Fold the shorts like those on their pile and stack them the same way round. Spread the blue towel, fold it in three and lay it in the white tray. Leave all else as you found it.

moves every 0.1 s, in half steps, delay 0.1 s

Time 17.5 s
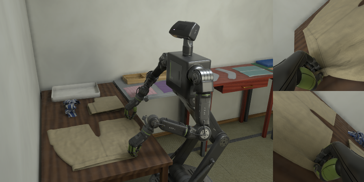C522 R489723672500600499406499467000t517543621i521557624m504557624r488554622l472556609e532672754 L497722562499600500594501533000t517456621i521442625m504442624r488445622l472443609e593696573

Rm500494498l500499500 Lt501480491i499515494m501506498r500501500l500501500
Rt502521490i499485494r500499500 Ll500501500
Rl500499500 Ll500501500
Rm501494498r500499500 Li500516494l500501500
hold
R498506500i499485494l501499500 L500508498m500506498r500501500
R500496500500500500500t502522490 L502502500500500500500
R502484502500500502500m500494497 L502494500500500502500t501479490l500501500
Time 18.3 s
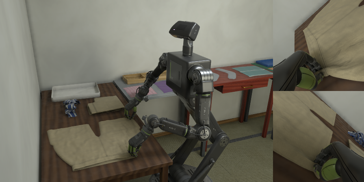C522 R489723672500600499406499467000t517543622i521557625m505556624r488552622l472554609e532672754 L497722562499600500594501533000t518456621i521442625m505442624r488447622l472444609e593696573

R504464503499500504500i499484494r500499500 L504482501497500504500i499517493m500507497
R506448501499500506500m500493497l500499500 L508468503497500504500r500501500
R508440501t502521490i498483493 L511462504499500504500
R508438503499500504500i498482493r500499500 L512462502499500506500l500501500
